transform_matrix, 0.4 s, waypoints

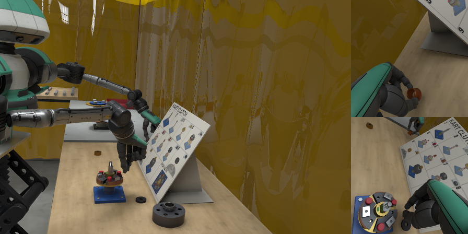R 470 -160 960, 0 0 -100, 41 91 0, 0, tips 15 39 124, 17 55 125, 7 43 75, -10 40 66, -21 39 60. L 546 357 916, 0 1 -100, -94 33 0, 9, tips 15 -29 124, 16 -63 125, 7 -44 66, -10 -40 58, -21 -40 53. Base. Camera 532 -1151 1337, 8 98 -20, 99 -6 9
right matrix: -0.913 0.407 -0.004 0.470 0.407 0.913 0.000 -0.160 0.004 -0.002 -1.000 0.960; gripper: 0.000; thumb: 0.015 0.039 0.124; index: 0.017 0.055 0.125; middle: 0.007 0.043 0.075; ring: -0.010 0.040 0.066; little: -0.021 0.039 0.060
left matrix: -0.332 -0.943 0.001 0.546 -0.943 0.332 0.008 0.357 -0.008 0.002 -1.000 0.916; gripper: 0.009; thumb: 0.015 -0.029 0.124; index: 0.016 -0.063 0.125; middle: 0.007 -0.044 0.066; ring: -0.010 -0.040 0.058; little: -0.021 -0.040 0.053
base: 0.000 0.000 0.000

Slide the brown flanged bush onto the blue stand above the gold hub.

right matrix: -0.746 0.666 0.004 0.503 0.666 0.746 -0.003 -0.191 -0.005 0.000 -1.000 0.955; ring: -0.010 0.041 0.066
left matrix: -0.333 -0.943 -0.004 0.496 -0.943 0.333 0.006 0.272 -0.005 0.005 -1.000 0.936; gripper: 0.000; thumb: 0.017 -0.041 0.120; index: 0.017 -0.050 0.121; middle: 0.007 -0.044 0.063; ring: -0.010 -0.041 0.056; little: -0.021 -0.041 0.051
